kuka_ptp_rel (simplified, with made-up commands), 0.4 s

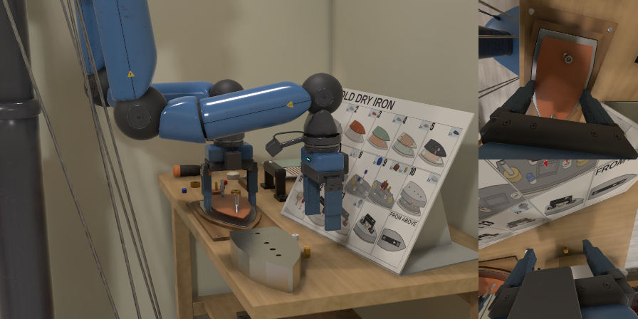R joints 14 -1 102 0 -101 -14, 420 -300 872, 0 0 -100, 0 -100 0, 94. L joints -45 -3 98 0 -95 -45, 317 -20 836, -1 0 -100, 100 0 -1, 87. Torso joints 772. Base. Camera -77 -1615 1296, 25 94 -22, 97 -26 -3

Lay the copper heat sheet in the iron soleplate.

R: PTP_REL {A1 -0.02, A2 0.04, A3 -0.05, A4 -0.01, A5 0.00, A6 0.02}
L: PTP_REL {A1 0.08, A2 0.15, A3 -1.42, A4 0.04, A5 1.20, A6 -0.09}
L: GRIP(94.0)
